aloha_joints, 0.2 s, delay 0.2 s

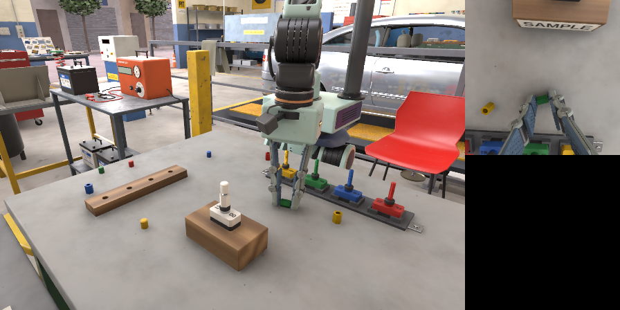R joints -31 37 -3 96 3 47 8, 491 255 904, 0 0 -100, 32 -95 0, 24. Torso joints 358. Base. Camera 917 512 1201, -67 -63 -39, -68 73 -1
[-0.549, 0.654, -0.057, 1.667, 0.047, 0.817, 0.148, 0.18, 0.358, 0.000, 0.000, 0.000]

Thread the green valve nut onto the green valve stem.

[-0.549, 0.642, -0.058, 1.665, 0.046, 0.832, 0.149, 0.24, 0.358, 0.000, 0.000, 0.000]
